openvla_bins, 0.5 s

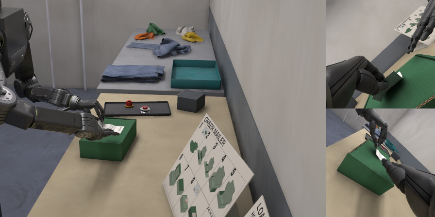R -234 150 1585, 6 83 55, 33 -53 78, 25, tips 46 87 63, 22 121 81, 3 128 86, -14 119 85, -34 104 71. L -258 46 1746, 60 78 19, -78 52 34, 0, tips 13 -33 104, 17 -41 105, 4 -42 105, -10 -36 101, -23 -40 92. Base. Camera 787, 2 -93 -36

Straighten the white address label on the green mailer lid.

136 118 169 128 128 128 81 128 128 128 128 128 128 128 128 128 128 128 128 128 128 128 128 127 129 128 132 130 0 128 128 128 128 128 128 128 128 128 128 128 128 128 128 128 128 128 128
